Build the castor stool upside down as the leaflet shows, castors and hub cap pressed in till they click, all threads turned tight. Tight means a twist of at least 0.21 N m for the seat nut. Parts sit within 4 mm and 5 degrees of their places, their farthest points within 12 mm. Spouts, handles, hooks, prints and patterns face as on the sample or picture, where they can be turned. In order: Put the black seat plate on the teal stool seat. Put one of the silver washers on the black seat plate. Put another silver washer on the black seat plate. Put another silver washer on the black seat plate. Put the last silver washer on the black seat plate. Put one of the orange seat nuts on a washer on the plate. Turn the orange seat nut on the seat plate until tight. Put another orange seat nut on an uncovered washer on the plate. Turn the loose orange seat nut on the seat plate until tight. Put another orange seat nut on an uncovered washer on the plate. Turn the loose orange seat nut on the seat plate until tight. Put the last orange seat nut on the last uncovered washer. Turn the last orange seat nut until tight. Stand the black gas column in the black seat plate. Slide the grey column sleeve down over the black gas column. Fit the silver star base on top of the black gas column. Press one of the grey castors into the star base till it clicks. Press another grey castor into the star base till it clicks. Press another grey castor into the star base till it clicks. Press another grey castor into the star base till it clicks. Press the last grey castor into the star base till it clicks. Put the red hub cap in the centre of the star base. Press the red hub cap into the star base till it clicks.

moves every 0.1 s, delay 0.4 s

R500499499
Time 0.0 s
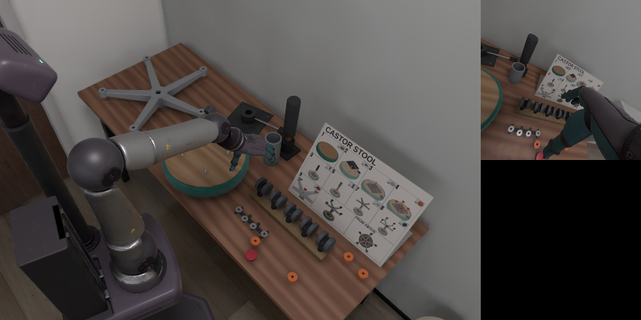C551 R513740445500600500590500543096t515488623i521606624m504606625r487607622l472604602e437651369

hold
Ri501500500r500489501l500498501
Ri502500500m501500500r500458494l502476507
Rm502500500r502436467l506446496
Rm502500500r503448447l507438468
Ri501500500r502475456l504462454
Rr501496479l502488462
Rr500500495l500500484
Rr500501495l501500494
R500497499
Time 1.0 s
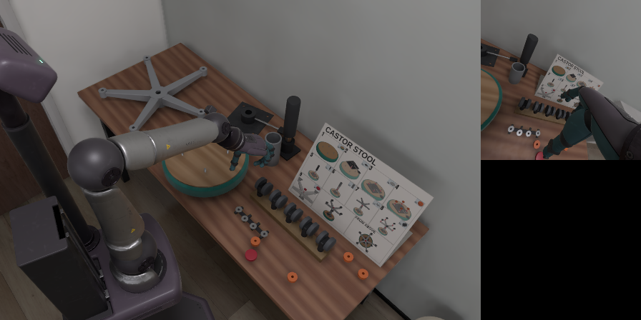C551 R513740445500600500590500543096t515488623i523606624m506606625r490540581l478542587e437651369

R500490499e500491500
R500481499e499482499
R499473498e499475499
R499470498e499473499
R499471498e499473499
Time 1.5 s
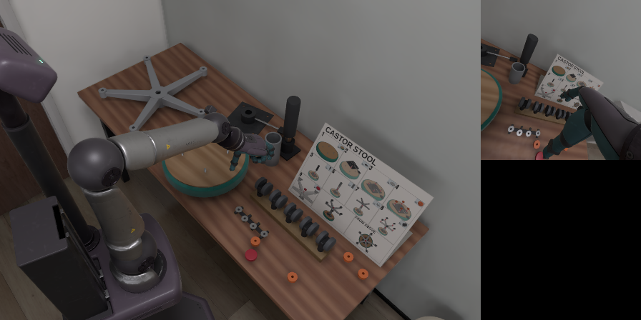C551 R513739445500600500590500543096t515488623i524605624m506606625r490540567l479539560e437650369

R500477499e501473501
R500487499e502482502
hold
hold
hold
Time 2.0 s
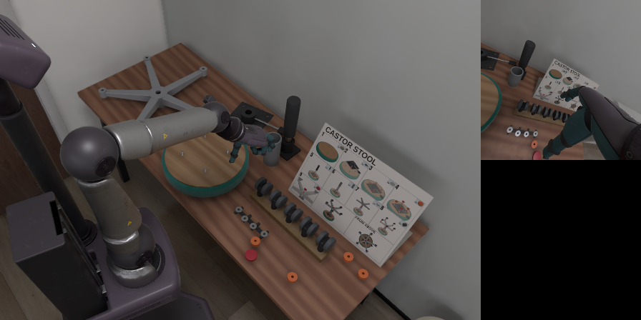C551 R513728445500600500590500543096t515488623i524605624m506606625r490540567l479539559e437639369

B501501501
B505507508
B513518521
B521530536
B528540547
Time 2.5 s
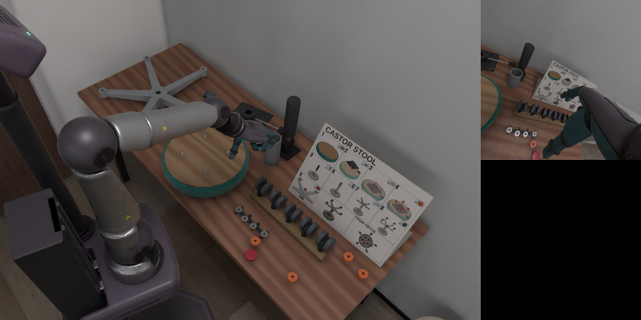C551 R512726445500600500590500543096t515488623i524605624m506606625r490540567l479539559e437637369

B531546553
B532547555
B529544552
B525537544
B518526532
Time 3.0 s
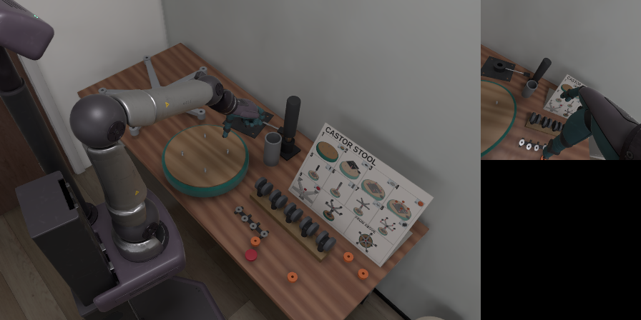C551 R503726477500600500583500556096t515488623i524605624m506606625r490540567l479539559e439637391

B510514518
hold
hold
hold
hold
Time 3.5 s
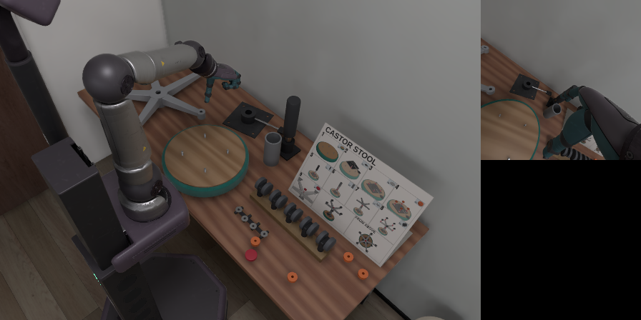C551 R488726509500600500574500567096t515488623i524605624m506606625r490540567l479539559e437637414

hold
hold
hold
hold
R502506504t500505501i500492501m500495500
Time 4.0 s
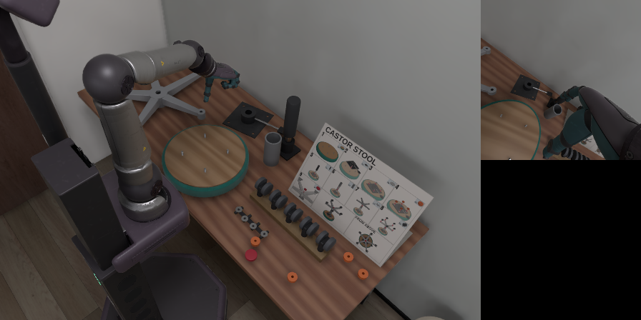C551 R488726508500600500574500567096t515488623i524605624m506606625r490540567l479539559e437637414

R505513510
R509525519500498500500m500495500
R513534526500495500500t500505500m500495500
R516545534500492500500t500507501i500498500m500498500
R518551538501489500500t500519502i500491501m500492500r500500497l500501498
R517552535501490500500t500501500i500501500m500498500r500500499l500500501
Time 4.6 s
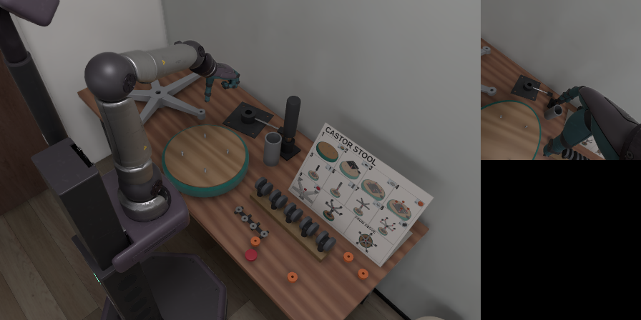C551 R489729511500600500574500567093t515492624i524598625m506602625r490540567l479539559e440637419

R514547529501493500500t500496499i500503500l500500501
R509537519501496500500r500500501
R505526511
R502514504
hold
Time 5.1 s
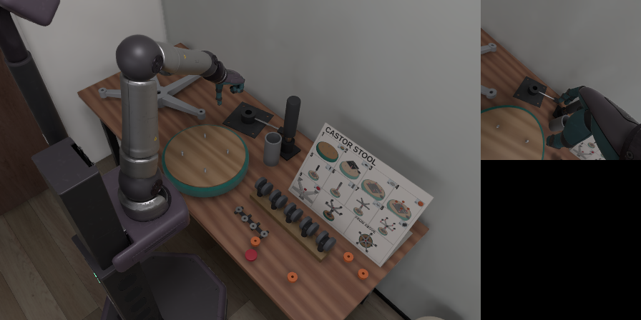C551 R496750527500600499565501576080t515501625i524596626m506596625r490540565l479539559e453642442

hold
hold
hold
hold
R500499498
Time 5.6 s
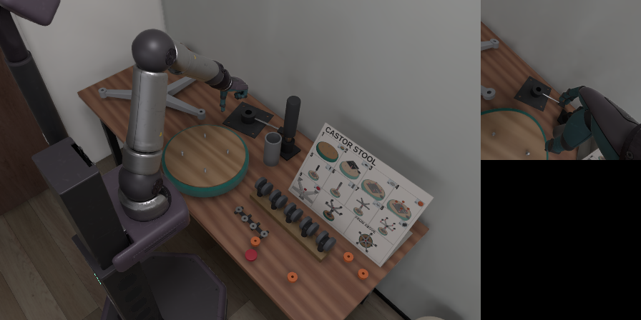C551 R497757530500600500563500577085t515497624i524597626m506597625r490540566l479539560e454645449

R500498497
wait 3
R502504504
R505509512
R510517522500499500500
R513523531
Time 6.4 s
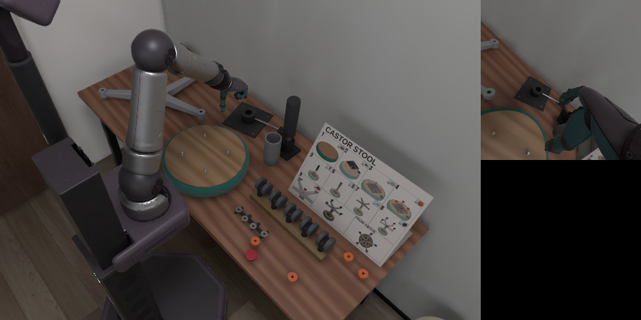C551 R497757529500600500564500577085t515497624i524597626m506597625r490540566l479539560e454645448

R517530542500497500500
R520536550500496499500
R523541555500494499500
R522544556501493500500
R522547554501493500500
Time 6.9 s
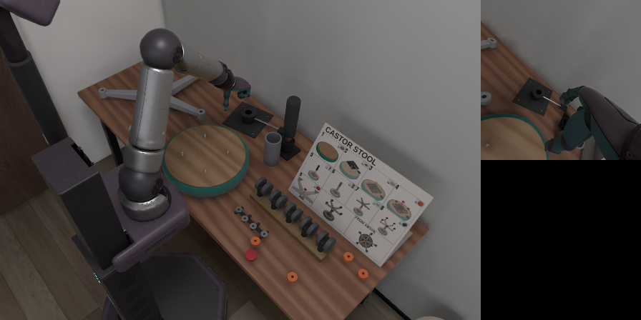C551 R501765540500600500562501578086t515497624i524597626m506597625r490540566l479539560e459652459

R521549551501494500500
R518550542
R513549533501497499500
R508543520
R504535511
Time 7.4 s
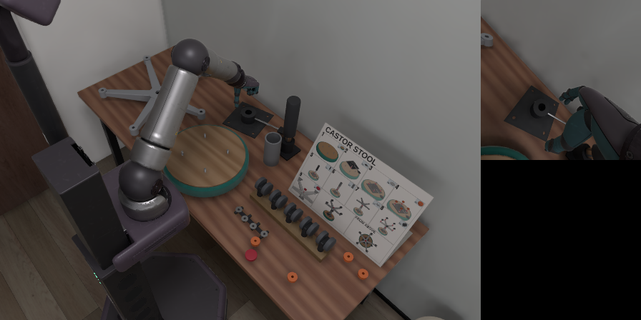C551 R511786566500600499554501584086t515497624i524597626m506597625r490540566l479539560e474674477

R502527504
R500520501501500500500
R500512499
hold
hold
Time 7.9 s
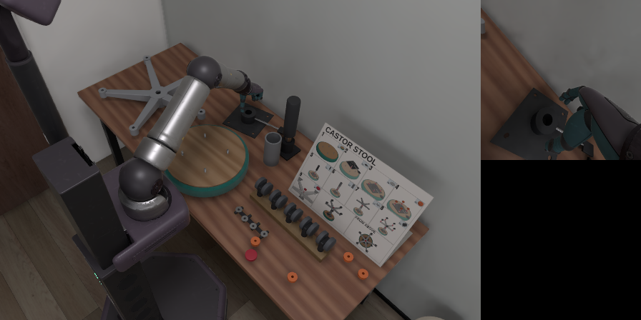C551 R514802574500600499553500585086t515497624i524597626m506597625r490540566l479539560e478692486

hold
R500507499
R500515500
R500524500
R500528500
R500526499
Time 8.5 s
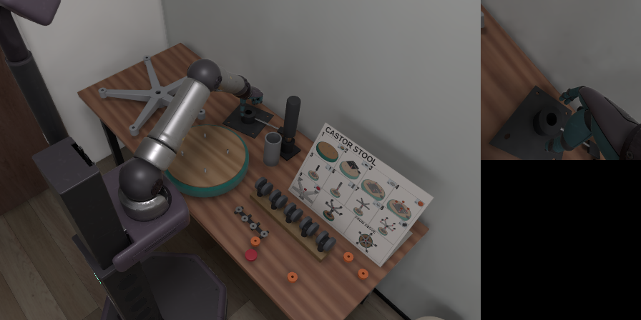C551 R514806574500600500553500585086t515497624i524597626m506597625r490540566l479539560e478695487

R500521499
R499513499
hold
R500501499
hold
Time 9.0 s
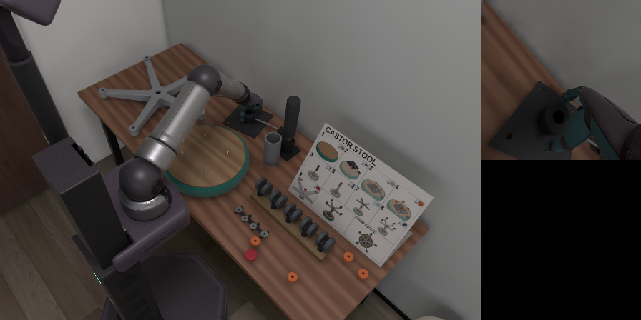C551 R514816574500600500553500585086t515497624i524597626m506597625r490540566l479539560e478703490

hold
Rt500506500i500496500m500495500
hold
Rt500506500i500496500m500495500
Rt500506500i500496500m500495500
Rt500506500m500495500
